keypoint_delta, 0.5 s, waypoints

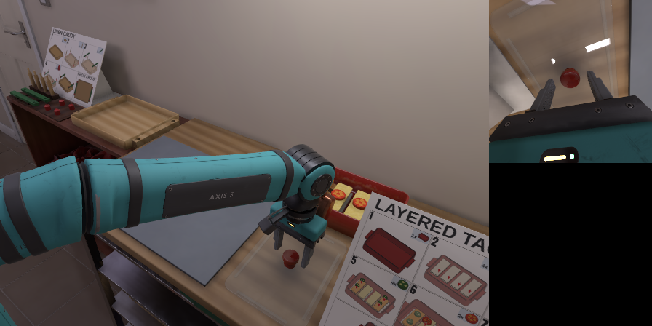R 124 571 475, 0 100 0, -76 0 65, 62. Camera 620, 2 57 82, 100 -3 0

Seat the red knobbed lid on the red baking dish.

R499520500470500526531500474
